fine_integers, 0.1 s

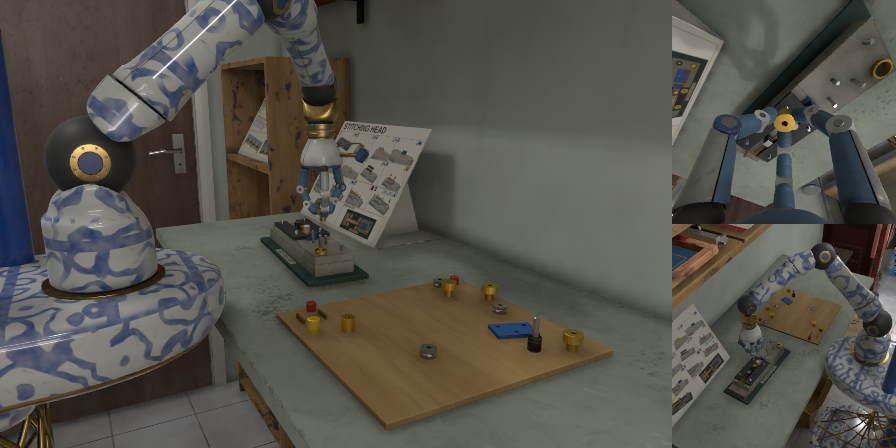R 502 232 109, 1 -1 -100, -98 -20 -1, 19, tips 0 -17 147, 16 10 147, -15 9 146. Base. Camera 39 -784 351, 42 87 -24, 90 -44 -1
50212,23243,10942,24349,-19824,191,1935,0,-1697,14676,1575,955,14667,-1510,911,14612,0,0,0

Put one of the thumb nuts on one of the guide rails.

50217,23471,10650,24357,-19881,175,457,0,-273,14021,-236,-217,13576,230,-93,13635,0,0,0
